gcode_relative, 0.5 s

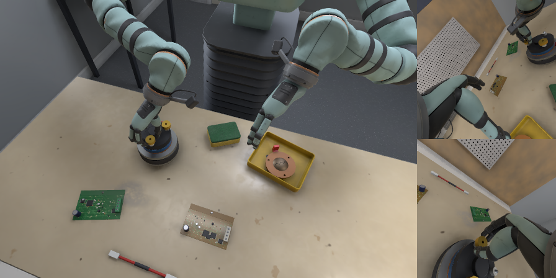R 575 -141 863, 0 0 -100, 85 -53 0, 23, tips 14 21 105, 17 57 106, 3 56 105. L 514 132 953, 1 0 -100, -93 35 -1, 81, tips 13 16 100, 18 -95 101, 3 -95 102. Base. Camera 851 103 1353, -54 -17 -82, -32 95 2

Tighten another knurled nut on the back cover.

T1 G91 G1 X-1.0 Y-0.1 Z-0.5 A0.2 B0.1 C46.4 S30.7
T1 M100 (thumb) -0.5 -2.7 -1.0
T1 M100 (index) -0.3 3.6 -1.0
T1 M100 (middle) 1.0 3.2 0.1
T2 G91 G1 X0.0 Y-0.3 Z0.1 A0.0 B0.0 C0.0 S80.5
